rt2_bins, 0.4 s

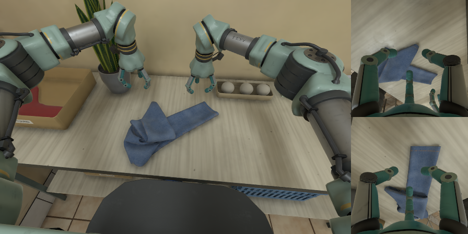R 642 -45 999, 14 0 -99, -98 -18 -14, 56, tips 0 -36 147, 31 18 146, -31 18 146. L 617 205 1028, 14 0 -99, 99 0 14, 62, tips 0 39 147, 34 -19 147, -34 -20 146. Base. Head 5 50. Camera 105 8 1438, 64 5 -77, 9 -100 0

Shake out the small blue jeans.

0 127 122 119 123 131 185 147 128 127 128 129 128 128 127 128 128 130 123 117 128 130 128 141 128 129 128 128 128 128 127 128 128 128 128 128 128 128
